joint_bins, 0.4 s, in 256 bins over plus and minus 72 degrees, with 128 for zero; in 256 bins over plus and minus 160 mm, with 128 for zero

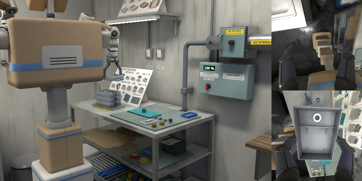R joints 115 2 103 114 70 9 -110, 323 -511 235, 13 -1 -99, -10 -99 0, 103, tips 0 -61 146, 0 58 147. L joints 142 1 -129 82 -61 55 -103, 431 124 398, 1 0 -100, -1 -100 0, 126, tips 0 75 146, 0 -74 147. Torso joints 636. Base. Camera -1263 429 458, 80 -58 -18, -59 -81 -1

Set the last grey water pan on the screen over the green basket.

127 130 139 112 124 130 116 178 128 128 128 128 128 128 128 128 128 128 128 128 128 255 128 128 128 128 128 128 127 128 128 128
